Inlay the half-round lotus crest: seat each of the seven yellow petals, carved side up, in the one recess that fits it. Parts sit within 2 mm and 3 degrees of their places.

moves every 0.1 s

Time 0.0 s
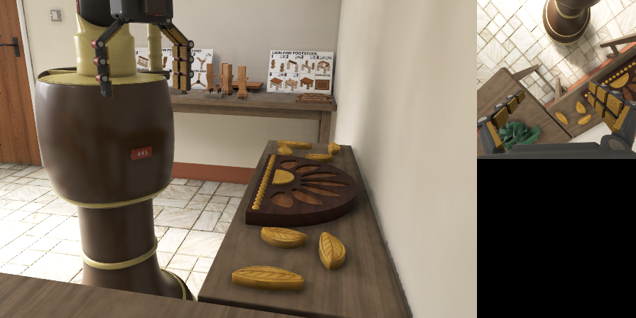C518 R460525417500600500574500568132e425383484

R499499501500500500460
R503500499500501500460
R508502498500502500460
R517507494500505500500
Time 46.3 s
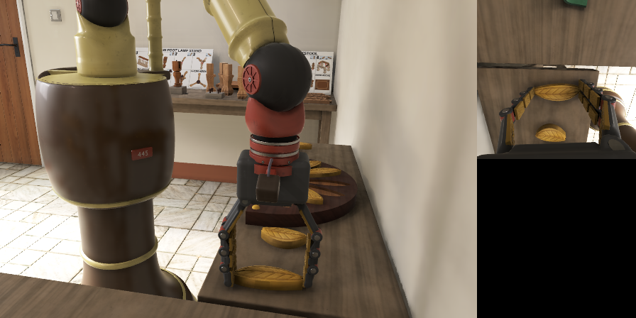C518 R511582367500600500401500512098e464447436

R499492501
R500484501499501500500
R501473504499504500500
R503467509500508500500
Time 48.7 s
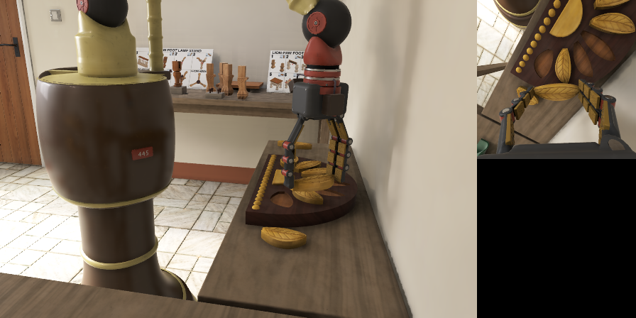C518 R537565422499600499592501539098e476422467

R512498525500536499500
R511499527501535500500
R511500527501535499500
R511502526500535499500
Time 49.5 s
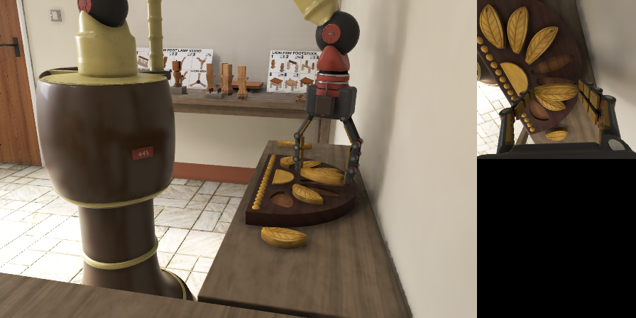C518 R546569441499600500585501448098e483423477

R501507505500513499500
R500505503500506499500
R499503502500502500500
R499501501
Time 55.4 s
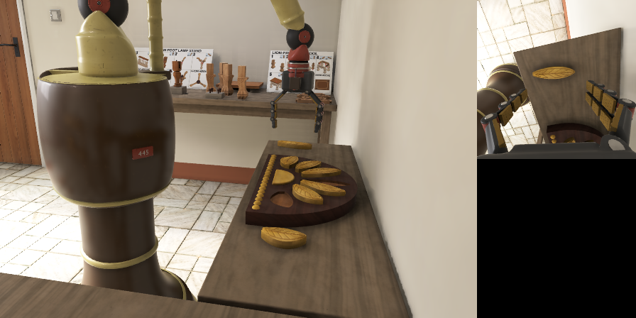C518 R546570544501600498594499466124e485414533

R499517525
R500515513501499500500
R499510504
R499504501
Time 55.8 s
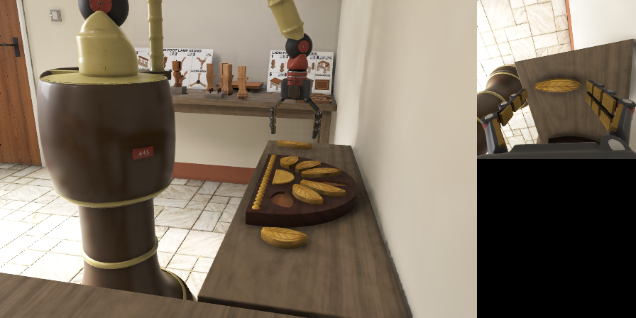C518 R546577549500600499594500467124e488419538

R499501500
R499499500
hold
hold
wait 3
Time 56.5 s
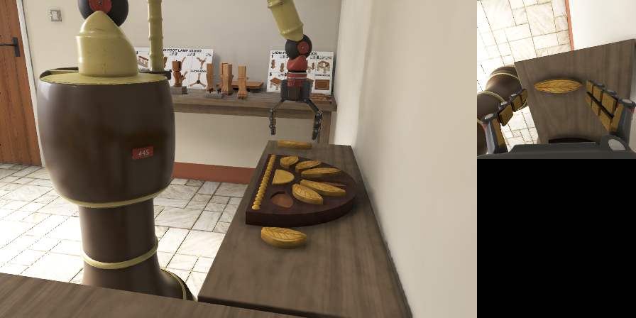C518 R546577549500600499594499467124e489420538

hold
R500502500
R501507500501500500500
R501510500
R501510500501500500460
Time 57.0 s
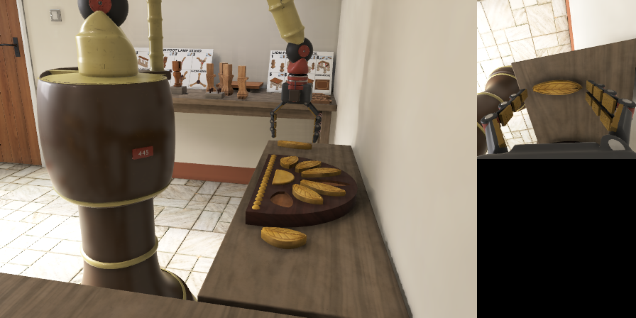C518 R547580549500600500594500467124e491422538

R500506500500500499460
R499502500500500499460
hold
R499499500500500500460
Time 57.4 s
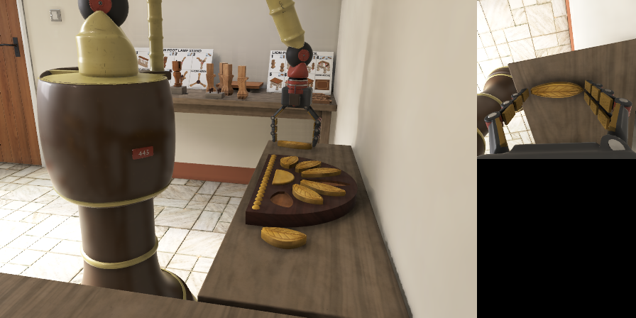C518 R547583549500600500594500467116e491424538

R500498500500500500460
R499498500500500500460
R499498500500500500490
R498498500500500500490
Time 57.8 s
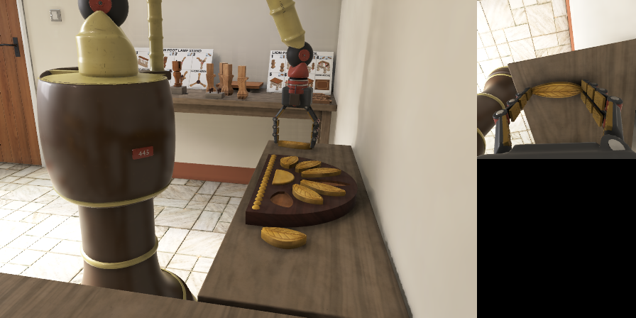C518 R547583549500600500594500467108e492424538

R499499500500500500490
hold
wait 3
R498492500
R498484499
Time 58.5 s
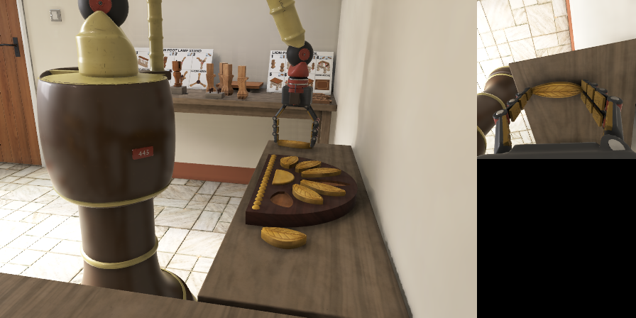C518 R547581549500600500594500467108e491423538

R499472495
R499463488
R499463474500499500500
R499471461500498500500
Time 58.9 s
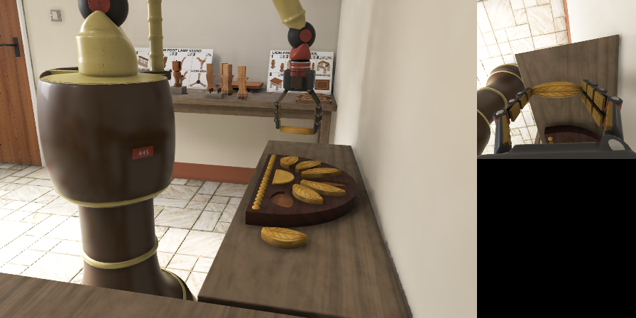C518 R547569543501600500595499468108e485414533

R499483451500498501500
R501492447499498501500
R501497447499498500500
R500498447499497500500
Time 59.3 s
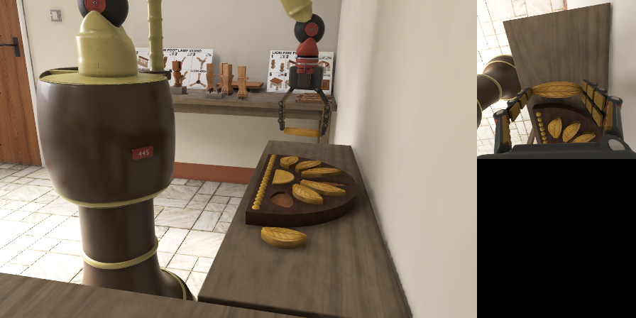C518 R548565519500600501596500471108e484411521

R499498447
R499498446499498500500
R500498446499498499500
R501499447499497499500
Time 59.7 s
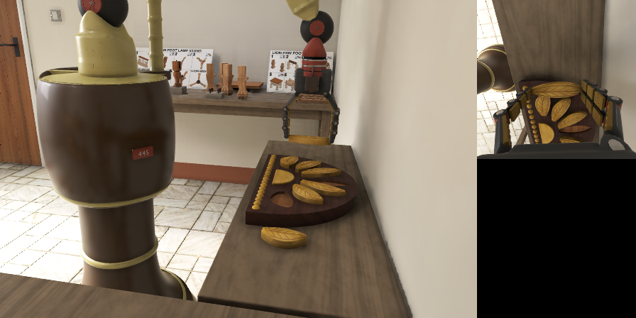C518 R549565495501600501597500475108e484412508

R500499447
R500499447499498500500
R500498447499498500500
R499499447499498500500
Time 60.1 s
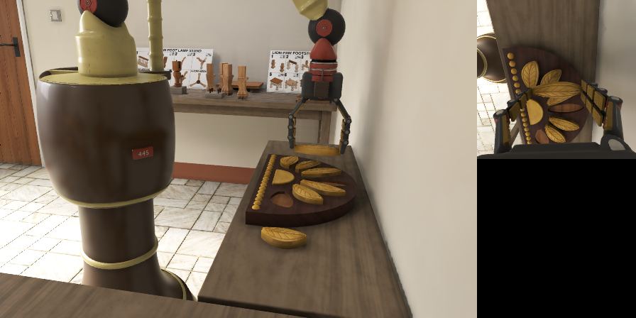C518 R549565473500600501598500478108e484415496

R500501450499498500500
R500505456499498500500
R500509466499498500500
R499512476
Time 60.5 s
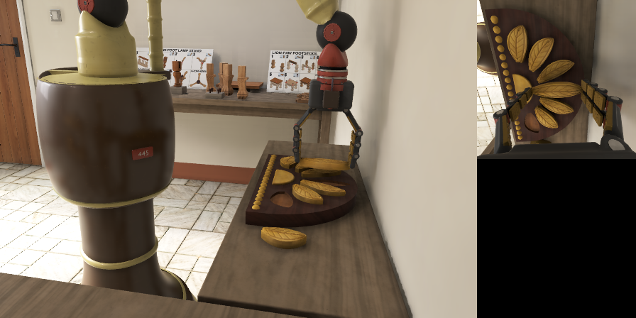C518 R550568455500600502598501481108e485420485

R499511487499499499500
R499507495
R499503500
hold
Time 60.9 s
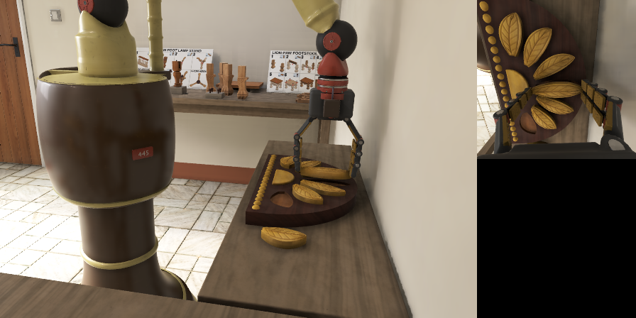C518 R550572453500600501598500481108e486423483

R499499500
hold
hold
hold
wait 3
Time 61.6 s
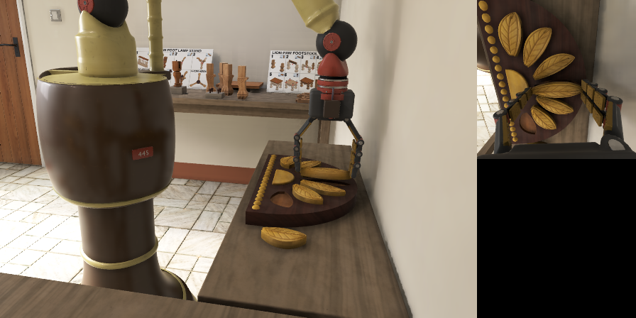C518 R550572453500600501598500481108e486423483

R499501500
R499504500500499500500
R499505500
R499505500
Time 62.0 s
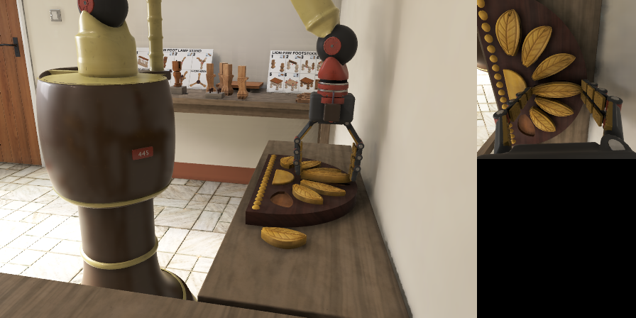C518 R550574453500600501598500482108e487425482

R498504501
R498504501
R499503500
R499503500
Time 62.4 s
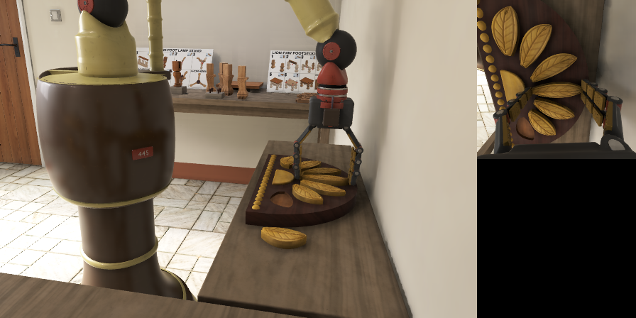C518 R550577453500600501598500482108e488426482

R499501500
hold
hold
R498499500500500500510
R498499500500500500506
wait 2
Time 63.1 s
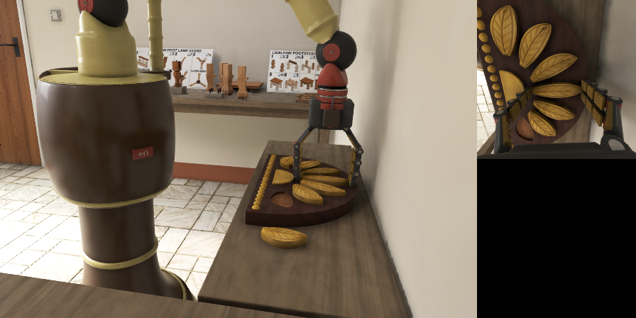C518 R550577453500600501598500482108e488427482

hold
hold
hold
hold
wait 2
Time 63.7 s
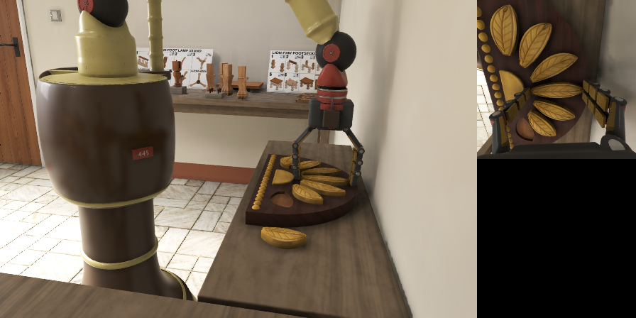C518 R550577453500600501598500482114e488427482

R499491500500500500478
R498484498
R492476488499501499500
R484474476500503500500
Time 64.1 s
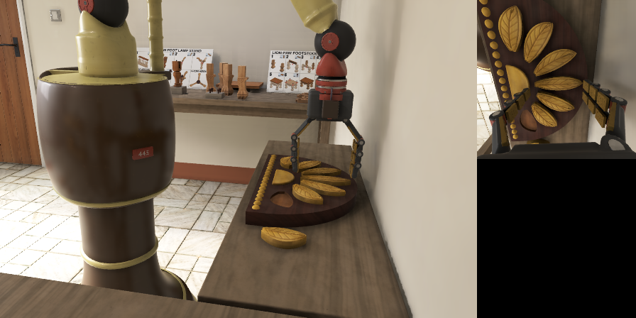C518 R548571450501600500598499481114e485423482

R477479462500504500500
R473489454500503501500
R471496451500503501500
R472498450500504500500
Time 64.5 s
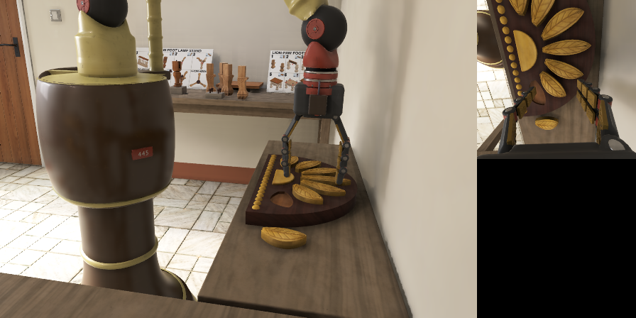C518 R539567433500600501597500477092e478420473

R471498451499504500500
R470498452499503500500
R471500454499503501500
R474503456499503501500
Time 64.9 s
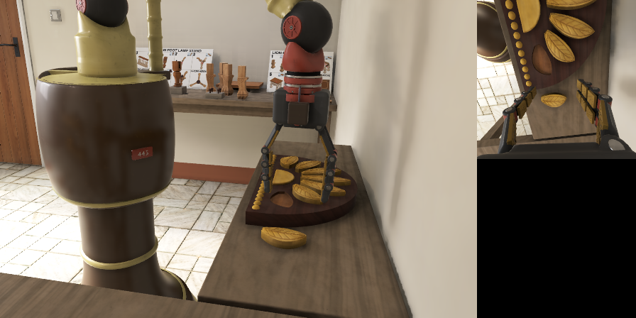C518 R526567409500600500596500471092e471422462

R480508464499503500500
R485512474
R490512486499501500500
R495509495
